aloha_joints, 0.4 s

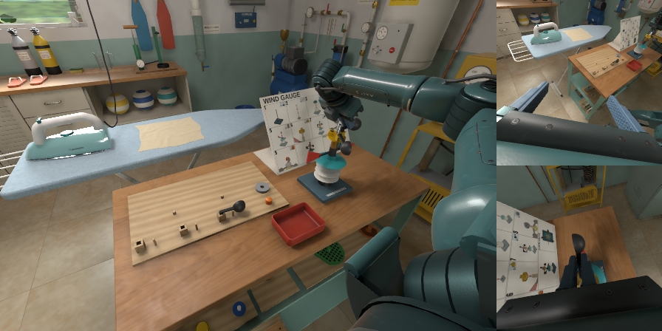R joints 117 73 -119 77 -122 93 97, 440 -667 242, -5 -65 -76, -100 9 -1, 9. L joints -2 70 51 111 -64 90 -30, 370 389 391, 57 -62 -53, -77 -63 -9, 110. Torso joints 390. Base. Head -35 36. Camera 101 -50 534, 67 -46 -58, -57 -82 0
[-0.042, 1.215, 0.882, 1.938, -1.119, 1.573, -0.521, 1.00, 2.043, 1.274, -2.085, 1.337, -2.130, 1.618, 1.687, 0.08, 0.390, 0.000, 0.000, 0.000, -0.609, 0.623]

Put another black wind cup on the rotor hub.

[-0.042, 1.215, 0.881, 1.938, -1.119, 1.573, -0.521, 1.00, 2.018, 1.261, -2.087, 1.319, -2.121, 1.616, 1.722, 0.00, 0.390, 0.000, 0.000, 0.000, -0.609, 0.623]
